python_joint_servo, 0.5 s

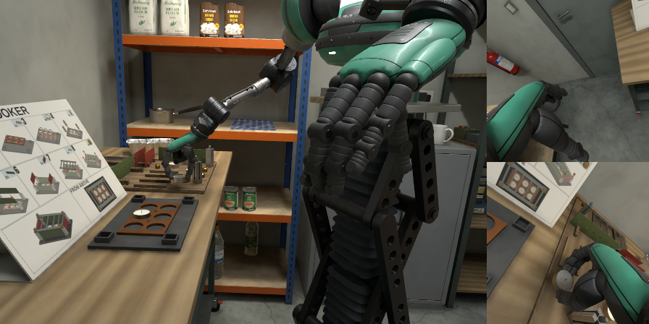R joints -25 52 -11 116 3 -63 77, 337 -374 909, 0 -1 -100, 81 -59 0, 31, tips 15 23 124, 24 70 125, 6 69 125, -9 41 57, -21 41 53. L joints -13 48 15 130 42 -79 20, 392 336 1113, 0 1 -100, -100 1 0, 96, tips 15 12 123, 21 -106 124, 4 -106 125, -13 -107 122, -28 -104 102. Torso joints 462. Base. Camera 639 547 1191, -48 -85 -24, -87 48 3
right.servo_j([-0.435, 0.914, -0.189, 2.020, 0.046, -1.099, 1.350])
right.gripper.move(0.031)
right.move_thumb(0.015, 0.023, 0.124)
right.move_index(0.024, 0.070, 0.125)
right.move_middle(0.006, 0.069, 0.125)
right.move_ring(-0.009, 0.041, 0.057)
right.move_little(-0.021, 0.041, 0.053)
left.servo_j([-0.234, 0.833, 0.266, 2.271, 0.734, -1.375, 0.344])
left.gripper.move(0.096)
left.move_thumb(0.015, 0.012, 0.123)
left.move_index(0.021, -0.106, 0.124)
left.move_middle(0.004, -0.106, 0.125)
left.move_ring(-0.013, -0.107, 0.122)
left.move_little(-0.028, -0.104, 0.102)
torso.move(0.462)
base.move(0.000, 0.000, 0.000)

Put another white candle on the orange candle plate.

right.servo_j([-0.078, 0.721, -0.421, 1.937, 0.009, -1.235, 1.168])
right.gripper.move(0.016)
right.move_thumb(0.016, 0.036, 0.122)
right.move_index(0.023, 0.064, 0.124)
right.move_middle(0.006, 0.065, 0.124)
right.move_ring(-0.010, 0.042, 0.057)
right.move_little(-0.021, 0.042, 0.051)
left.servo_j([-0.234, 0.834, 0.266, 2.272, 0.734, -1.375, 0.345])
